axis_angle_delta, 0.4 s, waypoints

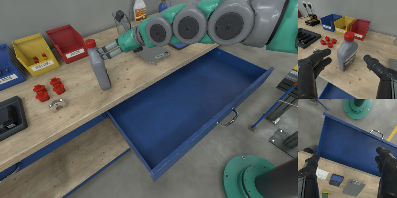R 455 -279 427, 0 0 -100, 13 99 0, 126, tips 0 -75 146, 12 74 147, -12 74 147. L 1001 42 382, 89 -15 -44, -17 -99 0, 75, tips 0 47 145, 12 -45 147, -12 -45 147. Camera 697 451 649, 25 -60 -76, -94 -33 -5

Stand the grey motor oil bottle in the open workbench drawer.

right position: 0.0 0.0 0.0
left position: 10.8 -2.4 -1.7; rotation: -0.16 -0.99 0.00 20.8; gripper: 7.5; thumb: 0.0 0.1 0.0; index: 0.0 0.0 0.0; middle: 0.0 0.0 0.0
